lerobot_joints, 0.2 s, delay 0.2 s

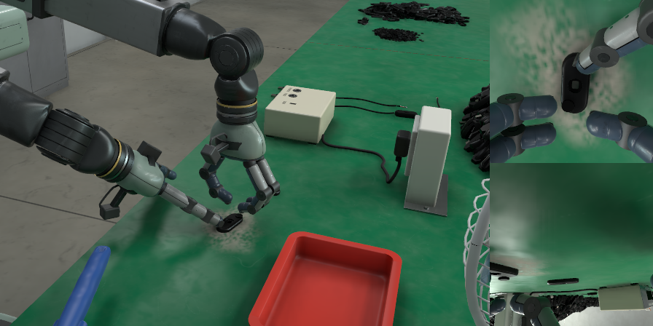R joints -17 64 61 59 -36 -170, 565 112 20, 42 65 -63, -83 56 2, 126, tips 0 -76 146, 12 74 147, -12 74 147. L joints -5 79 186 1 -77 -9, 650 110 26, 4 -1 -100, -97 26 -4, 21, tips 0 20 130, 12 -18 131, -12 -18 131. Torso joints 635. Camera 891 -609 475, -27 85 -44, 95 32 4
{"right_j1.pos": -16.6, "right_j2.pos": 63.8, "right_j3.pos": 61.0, "right_j4.pos": 58.7, "right_j5.pos": -36.0, "right_j6.pos": -169.7, "right_grip.pos": 100, "right_thumb_x.pos": 0.0, "right_thumb_y.pos": -75.8, "right_thumb_z.pos": 145.7, "right_index_x.pos": 11.5, "right_index_y.pos": 73.8, "right_index_z.pos": 146.6, "right_middle_x.pos": -11.5, "right_middle_y.pos": 73.7, "right_middle_z.pos": 146.7, "left_j1.pos": -5.5, "left_j2.pos": 78.9, "left_j3.pos": 186.1, "left_j4.pos": 0.5, "left_j5.pos": -76.6, "left_j6.pos": -9.5, "left_grip.pos": 16, "left_thumb_x.pos": 0.0, "left_thumb_y.pos": 19.6, "left_thumb_z.pos": 129.6, "left_index_x.pos": 11.5, "left_index_y.pos": -18.2, "left_index_z.pos": 130.5, "left_middle_x.pos": -11.5, "left_middle_y.pos": -18.4, "left_middle_z.pos": 130.7, "t1.pos": 635.4}

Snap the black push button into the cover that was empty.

{"right_j1.pos": -15.6, "right_j2.pos": 63.2, "right_j3.pos": 75.6, "right_j4.pos": 59.5, "right_j5.pos": -40.1, "right_j6.pos": -166.7, "right_grip.pos": 93, "right_thumb_x.pos": 0.0, "right_thumb_y.pos": -60.6, "right_thumb_z.pos": 150.6, "right_index_x.pos": 11.5, "right_index_y.pos": 73.6, "right_index_z.pos": 146.6, "right_middle_x.pos": -11.5, "right_middle_y.pos": 73.6, "right_middle_z.pos": 146.8, "left_j1.pos": -5.1, "left_j2.pos": 77.9, "left_j3.pos": 193.8, "left_j4.pos": 0.6, "left_j5.pos": -75.5, "left_j6.pos": -10.4, "left_grip.pos": 11, "left_thumb_x.pos": 0.0, "left_thumb_y.pos": 15.0, "left_thumb_z.pos": 128.6, "left_index_x.pos": 11.5, "left_index_y.pos": -14.7, "left_index_z.pos": 130.0, "left_middle_x.pos": -11.5, "left_middle_y.pos": -14.9, "left_middle_z.pos": 130.2, "t1.pos": 634.2}
